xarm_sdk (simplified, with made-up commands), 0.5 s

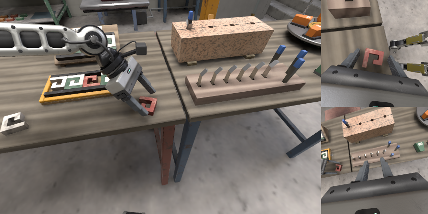R 471 -298 311, 55 15 -82, 26 -97 0, 33. L 429 68 34, -8 -57 -82, -99 13 0, 81. Base. Camera 117 6 377, 64 5 -76, 7 -100 0
right.set_servo_cartesian([470.5, -297.6, 310.7, -179.8, -35.0, 14.8])
right.set_gripper_position(256)
left.set_servo_cartesian([429.3, 67.8, 34.4, -180.0, -35.2, -97.7])
left.set_gripper_position(624)
base.move(0.0, 0.0, 0.0)

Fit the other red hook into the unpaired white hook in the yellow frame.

right.set_servo_cartesian([470.5, -297.5, 310.7, -179.8, -35.1, 14.8])
left.set_servo_cartesian([429.2, 67.6, 30.0, -179.9, -35.2, -97.7])
